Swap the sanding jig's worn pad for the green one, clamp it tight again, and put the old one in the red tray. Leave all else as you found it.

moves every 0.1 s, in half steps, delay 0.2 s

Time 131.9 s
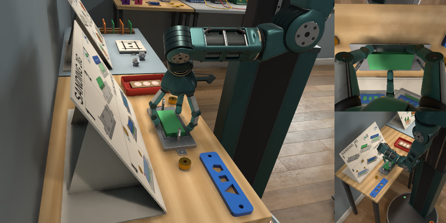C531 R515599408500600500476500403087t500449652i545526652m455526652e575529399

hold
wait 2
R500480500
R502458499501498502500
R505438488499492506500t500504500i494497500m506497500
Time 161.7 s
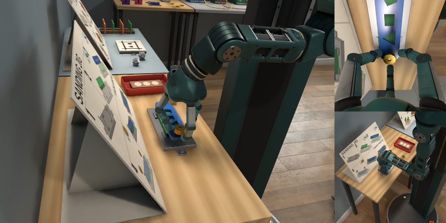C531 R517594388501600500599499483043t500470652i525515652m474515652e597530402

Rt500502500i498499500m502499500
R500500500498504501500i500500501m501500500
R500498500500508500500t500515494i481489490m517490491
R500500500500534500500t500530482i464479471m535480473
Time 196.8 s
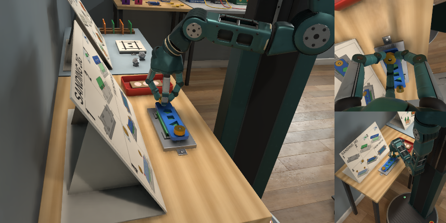C531 R507593426500600500586500448022t500480651i517510650m484509650e586531402

R500500500500594500500t500534476i461477463m539477462
R500498500500594500500
R500498500499594498500
R500500500499594498500
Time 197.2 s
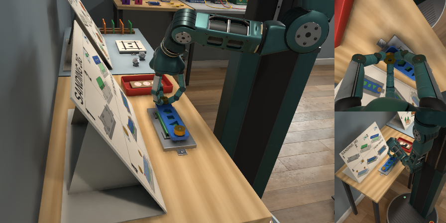C531 R506594426500600500537500407021t500480650i516509650m484509650e580530402

R500500500499592498500
R500498500500592500500
R501498502499582498500t500524486i472483479m529483479
R501498502499552498500t500506498i492495497m508495497
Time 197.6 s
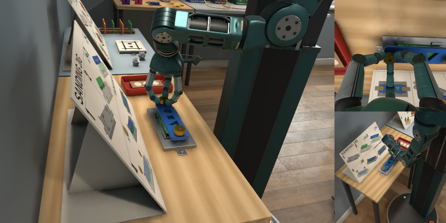C531 R506594426500600500471500404021t500480650i516509650m484509650e568528403

Rt500499500i500500501m499500500
R503500500500502500500t500499500i501500500
R503500500500482500500t500499499i501500499m499501499
R500502500500442500500t500498499i501501499m499500499
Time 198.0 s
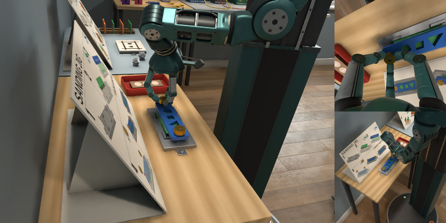C531 R506593426500600500442500418025t500478651i518510651m482510651e561525404

R500500500500404500500t500494500i505503500m495503500
R500500500500386500500t500492502i507504501m493504501
R502498499501384502500
R502500499500384503500t500497501i504502501m496502501
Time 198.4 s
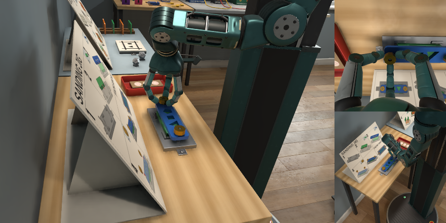C531 R506593426501600499486500401033t500474650i521512651m479512651e567527403

R500500500500388503500m498501501
R498500501500394503500
R498498501500402503500t500500501i500500501m500500501
R498498501500434503500t500506501i495497501m505497501
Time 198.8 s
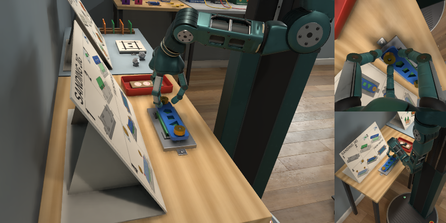C531 R506594426501600500563499423043t500470652i526515652m474515652e581530402

R498498501501470502500t500511500i491495500m509495500
R500500500501492502500t500509497i489493496m511493496
Rt500501500i499499500m502499500
R500500500498504501500t500499500i501500500m502499500
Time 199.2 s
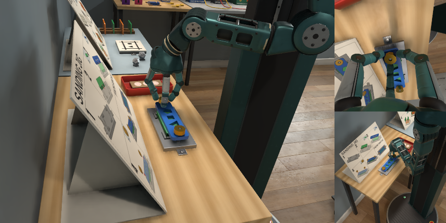C531 R506593426501600500588500453030t500477652i520512653m479512653e586531402

R500500500500508500500t500515494i482490491m516491492
R502500499500536500500t500528485i466480476m533481476
R502500499499572498500t500534478i459477464m539477464
R500500500499596498500t500528483i466481473m533481473
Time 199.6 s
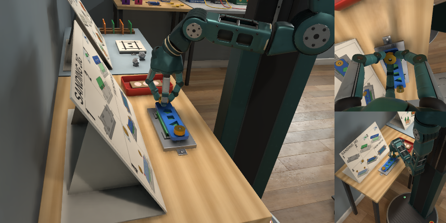C531 R506593426500600500586500449023t500480651i518510651m483510651e586531402

R500500500500608500500t500527484i468481475m532482475
R500498500502614499500t500529482i466481473m533481473
R500500500500616500500t500530482i466480472m534480472
R500500500500616500500t500529482i466480473m533480473
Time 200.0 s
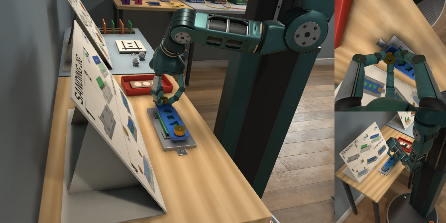C531 R506594426500600500533500406021t500480651i516509651m484509651e579530402

R500498500499616498500t500529483
R501498502499592498500t500515493i481489489m519489489
R501498502500550497500t500501500i499500500m501500500
Rt500499500i501500500m499500500
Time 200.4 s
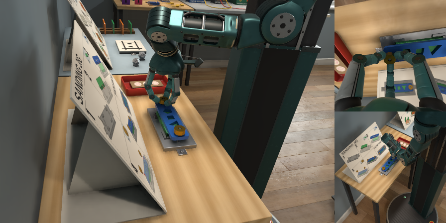C531 R506594426499600500453500412021t500480651i516510651m484509651e565527403

R503500500500500500500t500498500i501500500m499500500
R503500500498470501500t500498499i501500499m499500499
R500500500498428501500t500498499i501501499m499501499
R500500500500396500500t500494500i507504500m493504500
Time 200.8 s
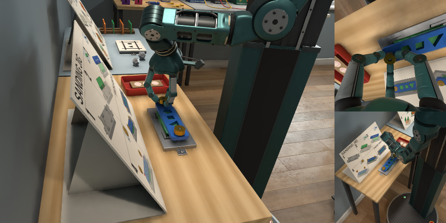C531 R506593426500600500444500417027t500478652i519511652m482511652e561525404

R502500499500386500500t500494501m493504501
R502500499501384502500i505503501
R500500500501384502500
R500498500500388503500t500499501i501501501
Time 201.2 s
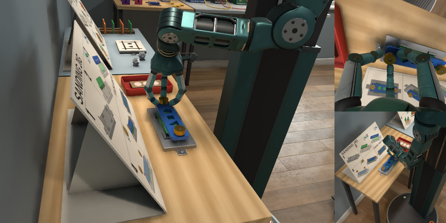C531 R506594426501600499513499401040t500472652i524514652m476514652e572529402

R498498501500396503500
R498500501500410503500t500502500i498499500m502499500
R498500501500444503500t500508500i492496500m507496500
R500500500500478503500t500505498i494496498m505497498
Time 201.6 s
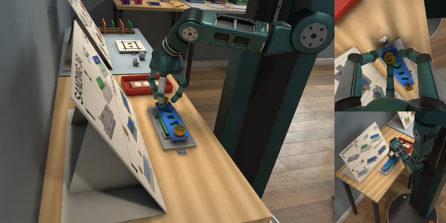C531 R506593426501600500579499439043t500470653i526515653m475515652e584530402

Rt500518492i477487488m522487488
Rt500503500i498499500m502499500
R500498500500504500500t500497501i502501501m496502502
R500498500500514500500t500513494i482489490m516491492
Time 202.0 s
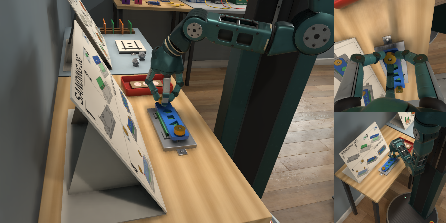C531 R506594426500600500588500453024t500479650i518510650m483510649e586531402

R500502500500546500500t500528483i464479472m534480474
R499500498499580498500t500528483i465480472m534481473
R499500498500602500500t500528483m533481473
R499500498502612499500t500531480i463479467m536479468
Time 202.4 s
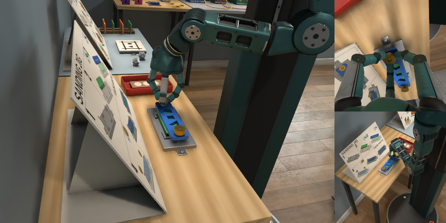C531 R507594426500600500576500435022t500480650i516509650m484509650e585531402

R499500498502614499500t500533477i460477462m539477463
R499500498499616498500
R497498500499616498500
R498498501500614497500t500529482i465480470m535479470
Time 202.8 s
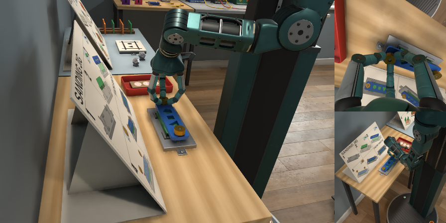C531 R507594426499600500507500400021t500480650i516509650m484509650e575529402

R498498501500580497500t500513494i483490490m517490490
R500498500500538497500t500499500i499500500m501500500
Rt500499500i501500500m499500500
R501500502500496500500t500499500i501500500m499501500
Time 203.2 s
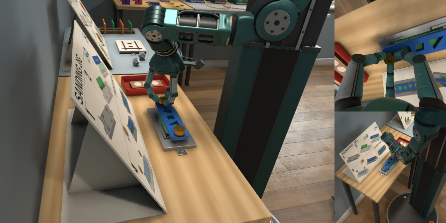C531 R506594426500600500444500417022t500480650i517510650m483510650e562526404

R500500500500458500500t500499500i501500500m499501500
R500500500500416500500t500497500i502501500m498501500
R500500500500392500500i502501499
R502500499500386500500t500498499
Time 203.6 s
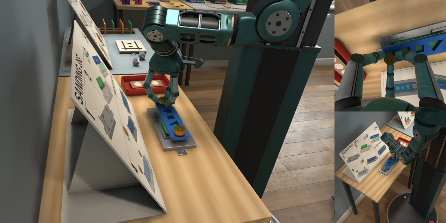C531 R506593426500600500460500409028t500477650i519511651m481511650e563526403

R502500499500384500500t500499500i504502500m497502500
R503500500500384503500t500497501i504503501m496502501
R501500502500390503500t500496502i504503502m495503502
R500500500500398503500i503502502
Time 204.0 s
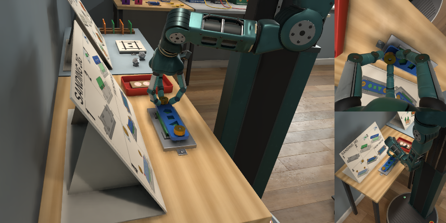C531 R506594426501600500540499408033t500474650i522513650m479512651e576530402

R500500500500420503500t500502501i498499501m502499501
R498498501500456503500t500508501i492496500m508495500
R500500500500484500500t500502499i495497498m505497498
Rt500515493i479488489m521488489
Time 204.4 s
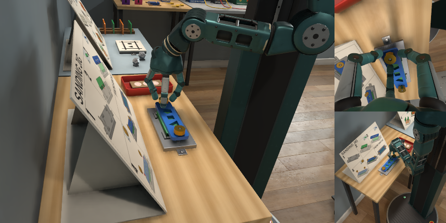C531 R506594426500600500587500451038t500473652i524514652m476514652e585531402

Rt500503500i498499500m502499500
Rt500499501i500500501m500500501
R500498500t500514494i480489489m519489489
R502502499500518500500t500529482i463479470m536479470
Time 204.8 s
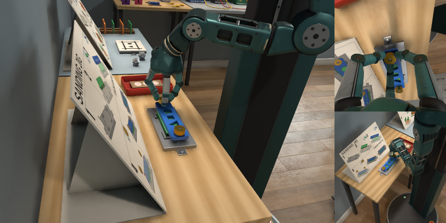C531 R506594426500600500589500454026t500478651i518511651m482510651e586531402

R500502500500552500500t500535475i458476459m541476459
R499500498500580500500t500534476i459477460
R500498497500592500500t500533477i460477461
R500498497500594500500t500532478i460477462
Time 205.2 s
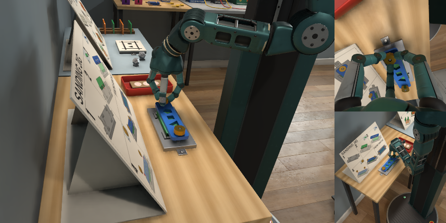C531 R506594426500600500575499434021t500481650i516509650m484509650e585531402

R499498498500596500500
R499498498502596499500
R499498498502596499500
R499498498502594499500
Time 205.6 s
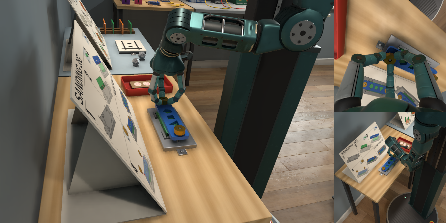C531 R506594426500600499518499402021t500481649i516509650m484509650e577530402

R499498498499594498500
R500498500499578498500t500519490i474486483m527485482
R500498500502546499500t500502499i497498499m503498499
Rt500499500i501500500m499500500
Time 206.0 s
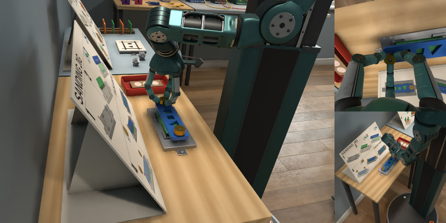C531 R506594426499600500453499412021t500481650i516509650m484509650e565527403

Rt500499500
R500500500499476498500t500499499i501500499m499501499
R500500500499432498500t500498500i501501500m499501500
R500500500500398500500t500497500i503501500m497502500
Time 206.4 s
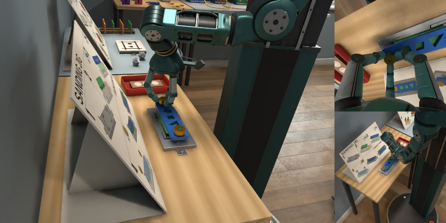C531 R506593426500600500444500417026t500478650i518510651m481511651e561526404

R502500499501386502500m498501500
R502500499501384502500t500500499
R503500500498386501500t500501500i502501500m498501500
R501500502498390501500t500498501i504502501m496502501
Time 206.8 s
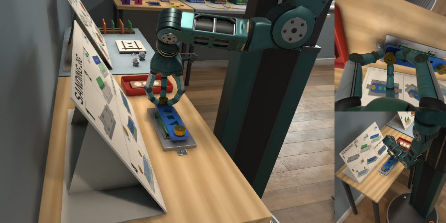C531 R506594426501600500512500401032t500475650i520512651m479512651e572529402

R501500502500396503500t500497502
R500500500500408503500t500498503i500500502m499500502
R500498500500440503500t500505501i496498501m506497501
R498498501501474502500t500502499i497498499m503498499
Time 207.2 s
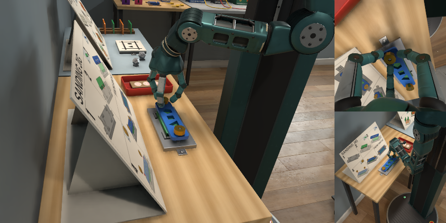C531 R507594426501600500578499438038t500473651i524514651m476514651e583530402

Rt500517492i479488489m521488489
R500502500t500504500i497498500m503499500
R500500500498504501500t500499501i500500501m499500501
R502500499498512501500t500514494i481489489m518489490
